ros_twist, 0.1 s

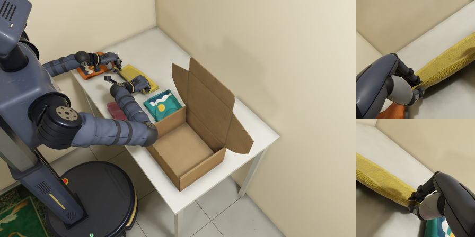R 505 115 827, 31 18 -93, 91 22 35, 1, tips 15 35 125, 21 52 126, 4 51 126, -13 47 122, -28 49 110. L 476 308 826, 35 -8 -93, -94 -5 -34, 2, tips 16 -29 124, 20 -46 124, 4 -46 125, -12 -47 122, -27 -49 109. Base. Camera 79 -804 1933, 34 48 -81, 81 -58 0

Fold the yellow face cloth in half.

right_twist: {linear: {x: -0.024, y: -0.004, z: -0.035}, angular: {x: 0.06, y: -0.11, z: 0.00}}
right_gripper: {position: 0.000}
right_thumb: {thumb_x: 0.000, thumb_y: 0.000, thumb_z: 0.000}
right_index: {index_x: 0.000, index_y: 0.000, index_z: 0.000}
right_middle: {middle_x: 0.000, middle_y: 0.000, middle_z: 0.000}
right_ring: {ring_x: 0.000, ring_y: 0.000, ring_z: 0.000}
right_little: {little_x: 0.000, little_y: 0.000, little_z: 0.000}
left_twist: {linear: {x: -0.026, y: 0.004, z: -0.031}, angular: {x: -0.06, y: -0.15, z: 0.00}}
left_gripper: {position: 0.000}
left_thumb: {thumb_x: 0.000, thumb_y: 0.000, thumb_z: 0.000}
left_index: {index_x: 0.000, index_y: 0.000, index_z: 0.000}
left_middle: {middle_x: 0.000, middle_y: 0.000, middle_z: 0.000}
left_ring: {ring_x: 0.000, ring_y: 0.000, ring_z: 0.000}
left_little: {little_x: 0.000, little_y: 0.000, little_z: 0.000}
cmd_vel: {linear: {x: 0.000, y: 0.000}, angular: {z: 0.00}}
